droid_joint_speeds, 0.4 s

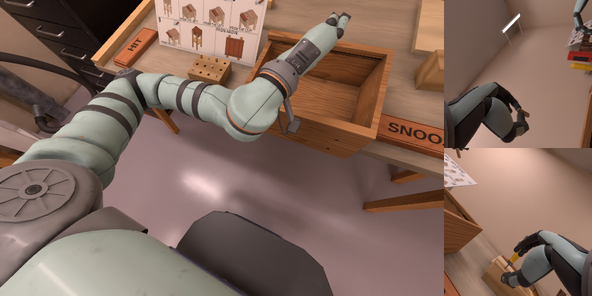R joints 19 47 7 131 42 -50 38, 568 -275 868, 68 19 -71, 69 18 71, 43, tips 13 12 105, 18 67 106, 4 67 105. L joints 72 47 -60 133 -6 -87 85, 559 29 953, 93 -9 -35, -28 43 -86, 0, tips 15 -29 90, 16 -46 92, 5 -36 59. Torso joints 107. Base. Head 27 50. Camera 222 34 1179, 30 29 -91, 43 -89 -15

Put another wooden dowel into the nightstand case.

[0.00, 0.00, 0.00, 0.00, 0.00, 0.00, 0.00, 0.47, 0.000, 0.000, 0.000, 0.000, 0.000, 0.000, 0.000, 0.000, 0.000, -0.14, -0.62, -0.56, -0.11, -0.78, -0.48, -0.03, 1.00, 0.000, 0.000, 0.000, 0.000, 0.000, 0.000, 0.000, 0.000, 0.000, -0.001, 0.000, 0.000, 0.000, 0.00, 0.00]
